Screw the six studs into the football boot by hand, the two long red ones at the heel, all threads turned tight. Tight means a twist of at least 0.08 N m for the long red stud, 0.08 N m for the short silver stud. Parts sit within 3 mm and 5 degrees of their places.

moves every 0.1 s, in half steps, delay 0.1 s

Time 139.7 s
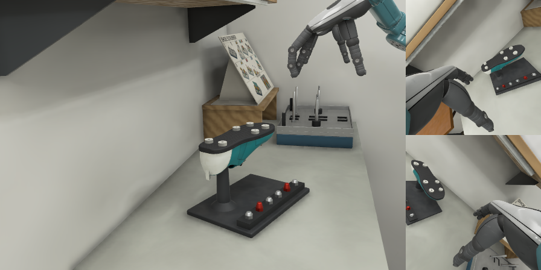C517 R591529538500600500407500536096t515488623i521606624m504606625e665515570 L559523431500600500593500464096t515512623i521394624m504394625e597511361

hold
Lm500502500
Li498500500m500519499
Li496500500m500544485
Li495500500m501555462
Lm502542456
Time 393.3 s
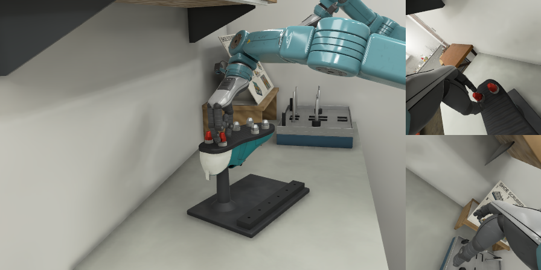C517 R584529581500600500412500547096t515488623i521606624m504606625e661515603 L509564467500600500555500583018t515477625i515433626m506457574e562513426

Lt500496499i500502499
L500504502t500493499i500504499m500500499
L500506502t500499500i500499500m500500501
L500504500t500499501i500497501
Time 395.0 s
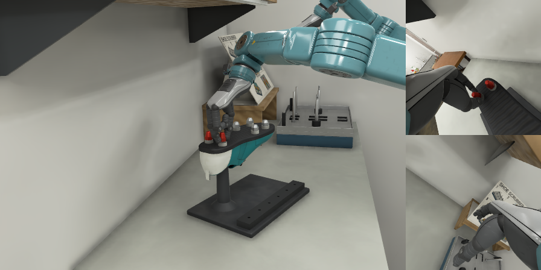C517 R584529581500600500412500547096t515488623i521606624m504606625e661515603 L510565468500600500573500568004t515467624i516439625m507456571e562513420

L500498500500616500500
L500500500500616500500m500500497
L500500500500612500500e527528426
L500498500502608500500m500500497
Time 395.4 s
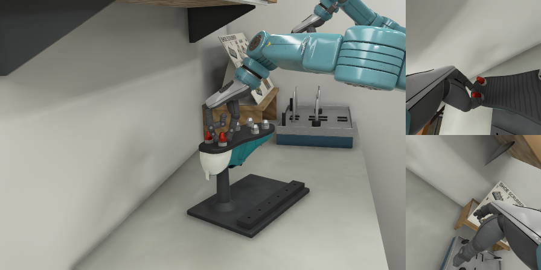C517 R584529581500600500412500547096t515488623i521606624m504606625e661515603 L510565467500600499600500495004t516467624i516439625m507456567e567517400

L500498500502604500500
L500500500500600500500i501510497m500500497
L500500502500596502500
L500500502500588500500
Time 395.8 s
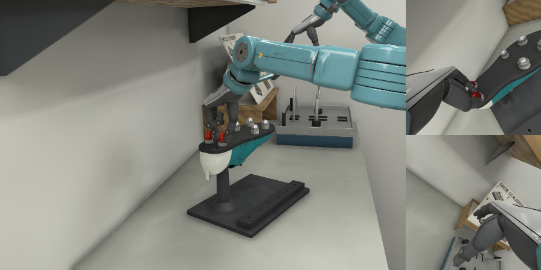C517 R584529581500600500412500547096t515488623i521606624m504606625e661515603 L509565467501600500570499429004t516467624i516439625m507456564e569523393

L500498502500554500500t500494499i501505499m500499500
L500498502500492500500t500499500i501500500m500500501e503492495
L502500500500440500500t500501500i500499500e517480481
L502500500500414500500i500498500
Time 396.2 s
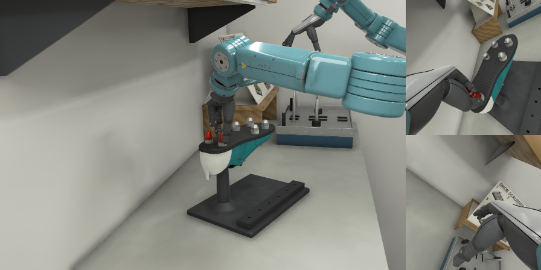C517 R584529581500600500412500547096t515488623i521606624m504606625e661514603 L509565468501600500543500410006t516468625i516439625m507456563e568524395

L500502500500406500500t501502500i500498500
L498500500500400500500t500502500i500498500
L500500500500394500500t501502500i500497500
L500498502500390500500t500502499e480464559
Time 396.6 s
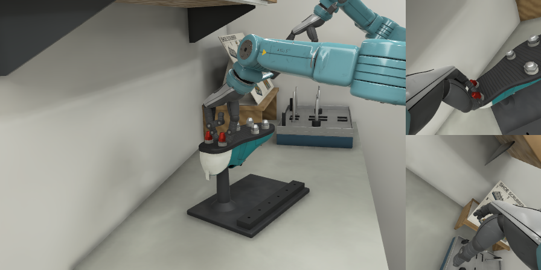C517 R584529581500600500412500547096t515488623i521606624m504606625e661515603 L509565467501600500589499454009t516470625i516436625m507456564e569520394

L500500502500386502500i499500500m500500504
L498500500498382500500i499500500m500500506
L500500498498382500500t499499500i499501500m499500510e475476606
L500500500500394500500t499496500i500505500
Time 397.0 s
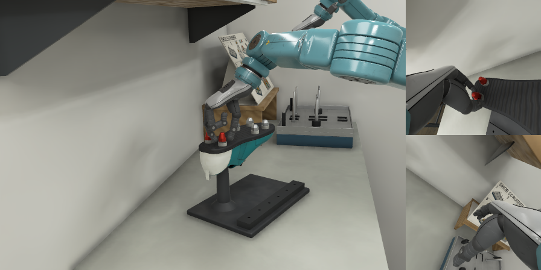C517 R584529581500600500412500547096t515488623i521606624m504606625e661515603 L509564467500600500595500532012t516472624i515434625m507456567e565514409

L502500502500414500500
L502502502500470498500t500496500
L500502500498532500500t500499500i500503499
L500502498500580500500t501496499i501506498m500500498e515496426
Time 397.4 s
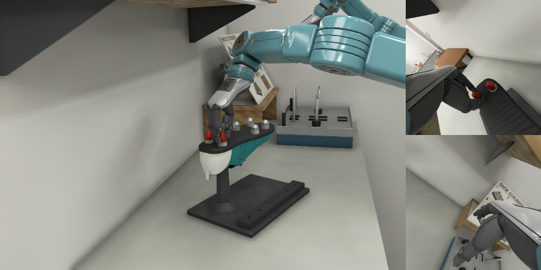C517 R584530581500600500412500547096t515488623i521606624m504606625e661515603 L509564468500600500564500577007t515469624i515437626m506456574e562512424

L500500498500604500500t501492498i502510497m500500497
L500500500500616500500t500490497m500500497
L500500500500618500500m500500497
L502500500502614500500m500500497e528528420
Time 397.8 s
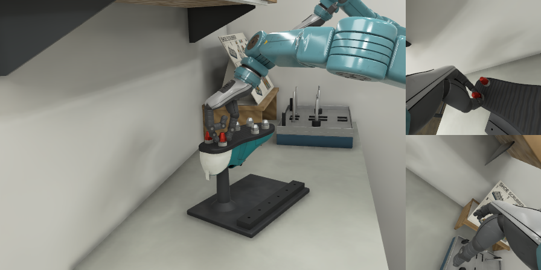C517 R584529581500600500412500547096t515488623i521606624m504606625e661515603 L509565468500600499598500521005t516468624i516440625m506456572e566514406

L500500500502610500500i501509497m500500497
L500500500502606500500m500500497
L500500500502602500500
L500498500502596500500m500500497
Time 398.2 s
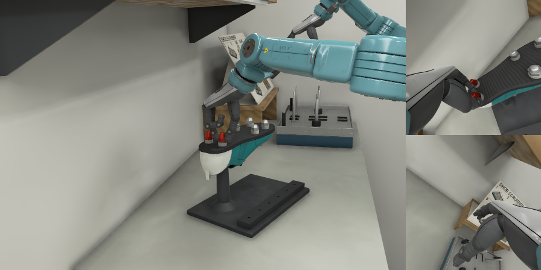C517 R584529581500600500412500547096t515488623i521606624m504606625e662515603 L510565468500600499583499445005t515467624i516439625m506456569e570520394

L500498500500588500500
L500498500500564502500t501495498i501506498
L500500500500506502500t500499500i500502500m500500501
L500500500500450500500t500501500i500499500m500500502e514484485
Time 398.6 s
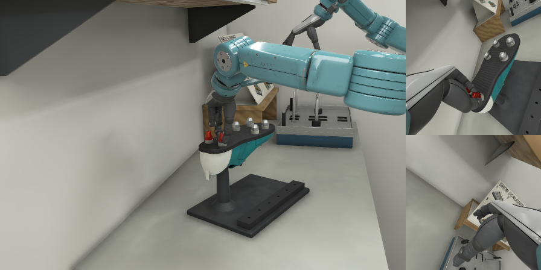C517 R584529581500600500412500547096t515488623i521606624m504606625e662515603 L509565468500600500538500408005t515468624i516439625m506456566e568524396

L500498500500416500500i500498500
L500500500500406500500t500502500i500498500
L500500500500400500500t500502500i500498500
L500500500500396500500e490470532
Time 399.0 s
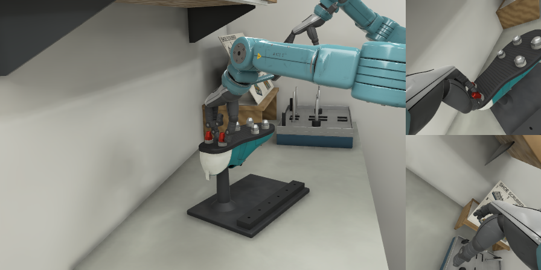C517 R584529581500600500412500547096t515488623i521606624m504606625e661515603 L510565468500600499577499436008t515469624i516437625m506456568e570521393

L500498500500390500500i500499500
L500500500500386502500e477464573
L498500500500384502500t500501500m500500502
L498500500500382500500i499500500m500501506e475476604
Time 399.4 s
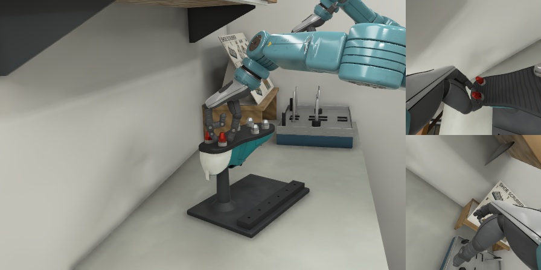C517 R584529581500600500412500547096t515488623i521606624m504606625e661515603 L510565467501600500600499507010t515471624i516435625m506456568e567514403

L500500502500392498500t501496501i500505500m500501506
L502500502498406500500t501499500i500501499m500500504
L502502502498436500500t501495499i501505499m500499500
Lt501493498i501507498m500500497
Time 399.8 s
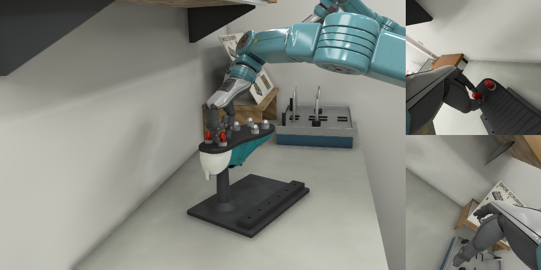C517 R584529581500600500412500547096t515488623i521606624m504606625e661515603 L509564467500600500567500574008t515470625i516437625m506457574e562512423

L500500500500494500500t501490497i501510497
Lm500500497
Lm500500497
L500500500500508500500i501507498m500500497
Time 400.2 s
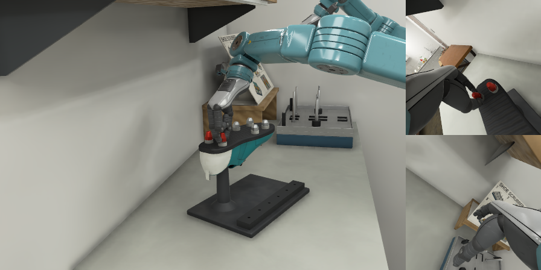C517 R584529581500600500412500547096t515488623i521606624m504606625e661515603 L509565467500600500557501582005t515468624i516440624m506456570e562512426

L500500500502540500500m500500497e507488464
L500500500502574500500m500500497
L500500500500600500500
L500500500500612500500t500492498i501508498m500500497
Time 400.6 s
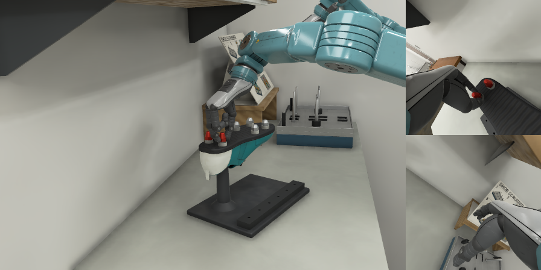C517 R584529581500600500412500547096t515488623i521606624m504606625e661515603 L509565468500600500582500557005t516468623i516439625m506456566e563511419

L500500500500616498500e525524404
L500500500500614500500
L500500500502610500500m500499498
L500500500502604500500
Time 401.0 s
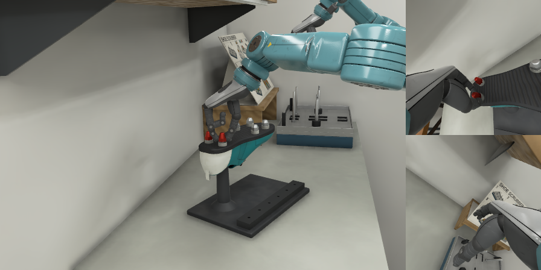C517 R584529581500600500412500547096t515488623i521606624m504606625e661515603 L510565468500600499598500479005t515467624i515439625m507456564e568516400

L500500500500602500500
L500500500500600500500e499520494
L500500500500596500500
L500500500500594500500
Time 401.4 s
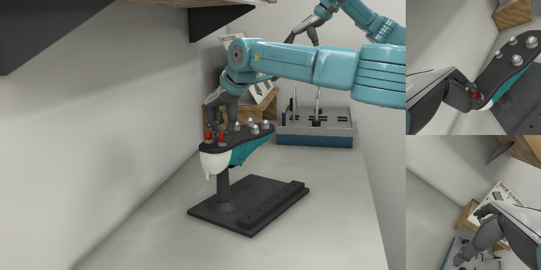C517 R584529581500600500412500547096t515488623i521606624m504606625e662515603 L509565468500600500560500420005t515467624i515439625m507455563e569522393

L500500500500560500500t500496499i501505499
L500500500500492500500t500499500i500501500
L500500500500434500500t500501500i500499500e520482474
L502500500500410502500t500501500i500498500
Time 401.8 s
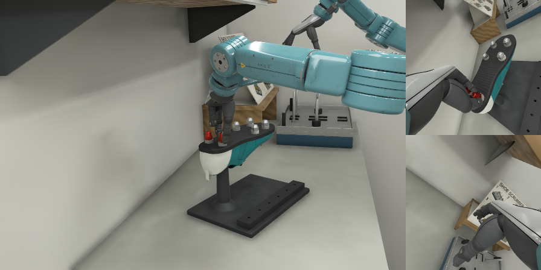C517 R584529581500600500412500547096t515488623i521606624m504606625e662515603 L509565468501600500543499410006t515468624i516439625m507455563e567524396

L502500500500404502500t500502500i500498500
L500500500500400500500t500502500i500498500
L498500500500398500500e492466532
L498500500500394500500
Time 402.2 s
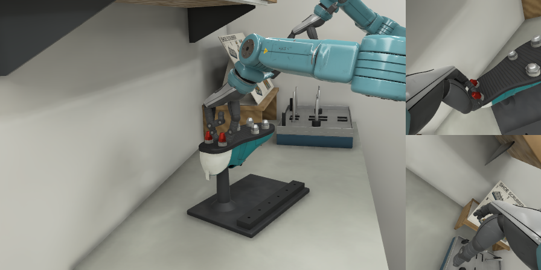C517 R584529581500600500412500547096t515488623i521606624m504606625e661515603 L510565467501600500591499457010t515470624i516435625m507455563e570519394

L500498502500388500500i500499500m500501503
L500500502500382500500t500501500m500501507e475466592
L500500500500382500500t500500501i499501500m500501511
L500500500500390500500t500496500i500505500
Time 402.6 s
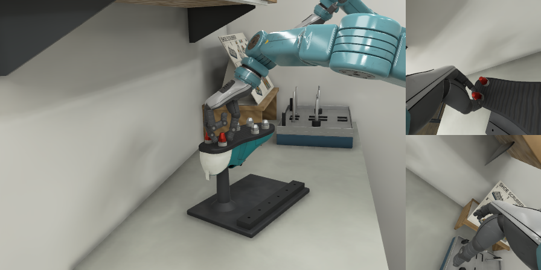C517 R584529581500600500412500547096t515488623i521606624m504606625e661515603 L509564467500600500593500536010t515471624i516434625m507457567e566512408

L500502502500402500500e484496597
L502502502498454500500t501496499i501503499
L500502502498522500500t501493498i501505498m500500498
L500500498500576500500t501491497i501509497m500500497
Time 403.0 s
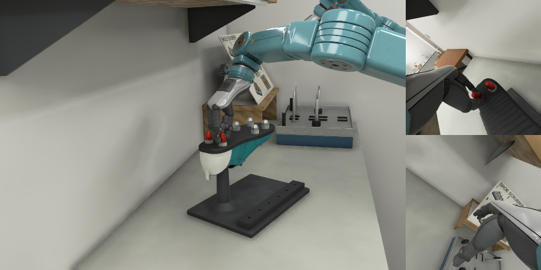C517 R584530581500600500412500547096t515488623i521606624m504606625e661515603 L509565468500600499566501575006t515468624i516438625m507457574e563510424

L500500498502602500500m500500497e518508403
L500500500502614500500m500500497
L500500500500618498500t500491498m500500497
L500500500500616500500m500500497e525534418
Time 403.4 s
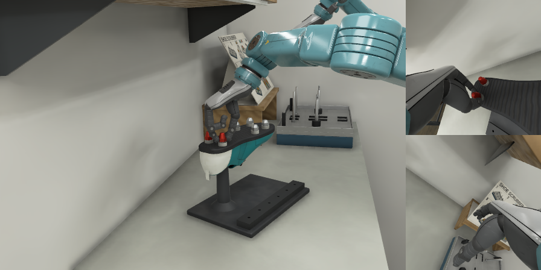C517 R584529581500600500412500547096t515488623i521606624m504606625e661515603 L509565468500600500599500513005t516468624i516439625m507456570e566512407

L500500500502610500500m500500497
L500500500502606500500
L500500500502600500500m500500497
L500500500502594500500
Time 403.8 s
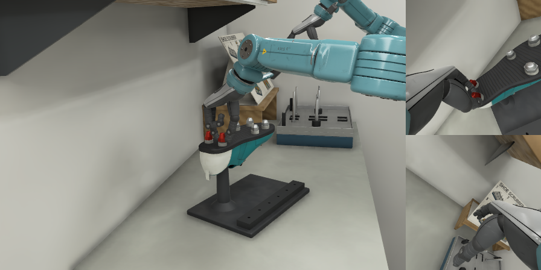C517 R584529581500600500412500547096t515488623i521606624m504606625e661515603 L510565468501600499579499439004t515467624i515439625m507456567e570519394

L498500500502588502500m500500497e488516514
L500500500500572502500t500494498i501507498
L500500500500518502500t500498499i500502499m500500501
L500500500500460500500t500501500i500499500
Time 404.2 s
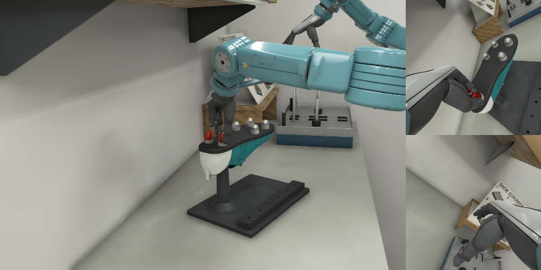C517 R584529581500600500412500547096t515488623i521606624m504606625e661515603 L509565468500600500537500407005t516468624i516439625m507456564e568523396

L500500498500422500500i500498500
L500500500500410500500t500502500i500498500e513470492
L500500500500404500500t500502500i500498500
L500498502500398500500t500502500i500498500
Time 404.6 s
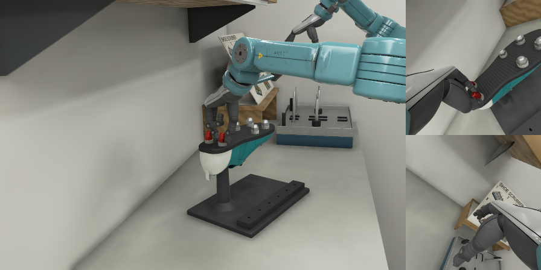C517 R584529581500600500412500547096t515488623i521606624m504606625e661515603 L509565467500600500579500439008t515470624i515436625m507456566e570520393

L500500502500394500500
L498498500500388500500t500501500e479462571
L498500500500384500500t500501500m500500502
L500498500500382500500
